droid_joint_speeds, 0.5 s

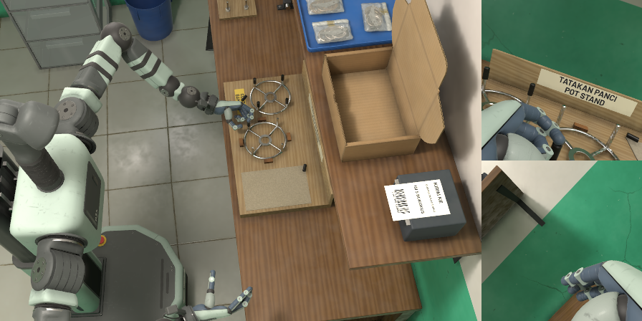R joints 130 95 24 133 -22 10 -12, 474 -232 248, 45 89 10, 89 -44 -11, 81, tips 13 -10 103, 18 89 104, 3 90 105, -11 90 102. L joints 101 75 30 106 -33 11 -21, 533 314 80, 52 -77 -36, -83 -56 -1, 10, tips 14 -23 91, 16 -54 90, 6 -36 62, -8 -34 55. Torso joints 693. Base. Camera 525 -617 1634, -1 46 -89, 100 -4 -3

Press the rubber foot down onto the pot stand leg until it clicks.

[0.00, 0.02, 0.01, 0.01, 0.02, -0.01, -0.01, 0.00, 0.000, 0.000, 0.000, 0.000, 0.000, 0.000, 0.000, 0.000, 0.000, 0.000, 0.000, 0.000, 0.21, 0.13, 0.00, 0.14, 0.24, 0.06, -0.03, 0.86, 0.000, 0.000, 0.000, -0.003, -0.004, 0.003, 0.000, 0.000, 0.000, 0.000, 0.000, 0.000, 0.000, 0.000, 0.000, 0.000]
